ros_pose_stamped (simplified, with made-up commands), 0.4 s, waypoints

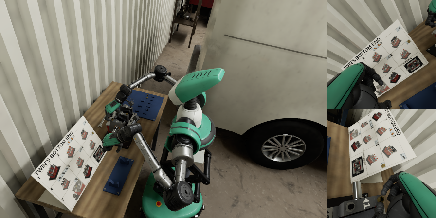R 515 45 180, 0 -2 -100, 63 78 -2, 8, tips 18 31 106, 18 64 108, 7 44 74, -10 40 65, -21 39 59. L 380 340 282, 0 1 -100, -100 1 0, 22, tips 15 -21 124, 15 -72 125, 6 -43 74, -10 -40 66, -21 -39 60. Base. Camera 96 935 1112, 9 -77 -63, -96 -23 14
right_pose: {position: {x: 0.5146, y: 0.0447, z: 0.1803}, orientation: {x: 0.332, y: 0.943, z: -0.010, w: 0.004}}
right_gripper: {position: 0.0079}
right_thumb: {thumb_x: 0.0177, thumb_y: 0.0307, thumb_z: 0.1062}
right_index: {index_x: 0.0182, index_y: 0.0636, index_z: 0.1082}
right_middle: {middle_x: 0.0066, middle_y: 0.0436, middle_z: 0.0739}
right_ring: {ring_x: -0.0098, ring_y: 0.0402, ring_z: 0.0654}
right_little: {little_x: -0.0213, little_y: 0.0392, little_z: 0.0592}
left_pose: {position: {x: 0.3799, y: 0.3396, z: 0.2817}, orientation: {x: -0.703, y: 0.711, z: 0.004, w: 0.001}}
left_gripper: {position: 0.0222}
left_thumb: {thumb_x: 0.0154, thumb_y: -0.0207, thumb_z: 0.1238}
left_index: {index_x: 0.0153, index_y: -0.0725, index_z: 0.1252}
left_middle: {middle_x: 0.0062, middle_y: -0.0434, middle_z: 0.0741}
left_ring: {ring_x: -0.0100, ring_y: -0.0398, ring_z: 0.0660}
left_little: {little_x: -0.0213, little_y: -0.0388, little_z: 0.0598}
base: {forward: 0.0000, left: 0.0000, turn_left: 0.000}

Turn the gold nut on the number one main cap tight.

right_pose: {position: {x: 0.5168, y: 0.0462, z: 0.1757}, orientation: {x: 0.176, y: 0.984, z: -0.004, w: 0.000}}
right_gripper: {position: 0.0081}
right_thumb: {thumb_x: 0.0176, thumb_y: 0.0304, thumb_z: 0.1067}
right_index: {index_x: 0.0182, index_y: 0.0630, index_z: 0.1088}
right_middle: {middle_x: 0.0066, middle_y: 0.0439, middle_z: 0.0733}
right_ring: {ring_x: -0.0099, ring_y: 0.0402, ring_z: 0.0655}
right_little: {little_x: -0.0211, little_y: 0.0392, little_z: 0.0594}
left_pose: {position: {x: 0.3806, y: 0.3398, z: 0.2816}, orientation: {x: -0.703, y: 0.711, z: 0.004, w: 0.001}}
left_thumb: {thumb_x: 0.0155, thumb_y: -0.0207, thumb_z: 0.1238}
left_index: {index_x: 0.0152, index_y: -0.0729, index_z: 0.1251}
left_middle: {middle_x: 0.0060, middle_y: -0.0436, middle_z: 0.0734}
left_ring: {ring_x: -0.0100, ring_y: -0.0397, ring_z: 0.0660}
left_little: {little_x: -0.0210, little_y: -0.0388, little_z: 0.0599}
